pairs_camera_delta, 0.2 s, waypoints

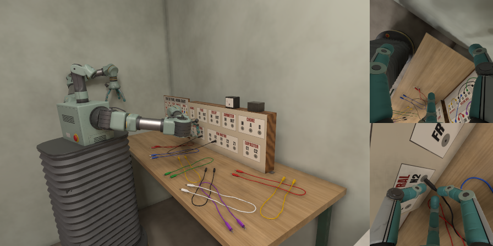R 79 77 1400, 61 61 51, -60 77 -21, 21, tips 0 -19 147, 12 14 145, -10 14 144. L -557 -191 1673, 5 95 30, -5 -30 95, 142, tips 0 82 147, 71 -41 147, -71 -41 147. Base. Camera 1330, -6 -97 -24

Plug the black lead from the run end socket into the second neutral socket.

R: position x=-3 y=-2 z=-1 rotation rx=-0.1 ry=+0.0 rz=+0.0 grip=+2 thumb thumb_x=+0 thumb_y=+0 thumb_z=+0 index index_x=+4 index_y=-3 index_z=+1 middle middle_x=-6 middle_y=-4 middle_z=+2 | L: position x=+0 y=+1 z=+2 rotation rx=-0.1 ry=+0.0 rz=+0.1
